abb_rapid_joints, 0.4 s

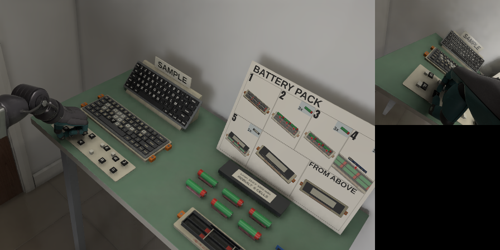R joints -12 80 39 -12 -45 21, 658 121 -5, -1 0 -100, 100 -5 -1, 0, tips 18 34 104, 19 59 104, 6 36 87, -9 31 79, -18 32 70. Torso joints 649. Base. Camera 216 -596 811, 61 42 -67, 66 -75 12
MoveAbsJ [-12.4,80.0,39.1,-12.3,-45.3,21.1], vmax, fine, tool0;
g_MoveTo 0.0;
Set_thumb [17.8,34.0,104.3];
Set_index [19.2,58.9,104.2];
Set_middle [6.0,36.2,87.0];
Set_ring [-9.0,31.4,78.7];
Set_little [-18.3,31.9,70.1];
Set_torso [649.3];
Set_base [0.0,0.0,0.0];

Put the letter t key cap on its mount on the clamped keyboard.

MoveAbsJ [-12.5,80.6,37.7,-12.2,-45.9,21.1], vmax, fine, tool0;
g_MoveTo 0.2;
Set_thumb [17.7,36.7,102.5];
Set_index [19.1,55.6,102.4];
Set_middle [6.1,33.3,81.2];
Set_ring [-8.7,29.8,72.9];
Set_little [-15.9,30.5,64.5];
Set_base [-0.1,0.0,0.0];
